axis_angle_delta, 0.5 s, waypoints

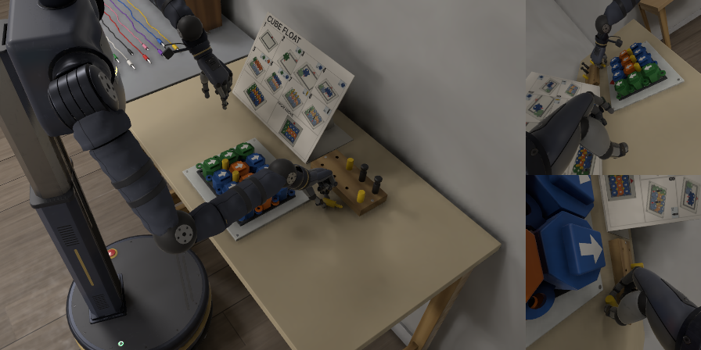R 602 -240 15, 40 -35 -85, 65 76 0, 6, tips 15 32 124, 15 62 125, 6 44 73, -10 40 65, -21 39 59. L 385 139 128, 0 0 -100, -50 86 0, 41, tips 15 -8 125, 15 -85 125, 6 -43 74, -10 -40 66, -21 -39 60. Camera 187 -1048 1089, 19 65 -74, 96 -28 0

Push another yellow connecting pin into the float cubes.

right position: 0.0 0.0 0.0; gripper: 0.0; thumb: 0.1 0.9 -0.3; index: 0.2 -0.8 -0.3; middle: 0.0 0.0 -0.6; ring: 0.0 0.0 -0.6; little: 0.1 0.0 -0.5
left position: 0.0 0.0 0.0; thumb: 0.0 0.0 0.0; index: 0.0 0.0 0.0; middle: 0.0 0.0 0.0; ring: 0.0 0.0 -0.1; little: 0.0 0.0 0.0
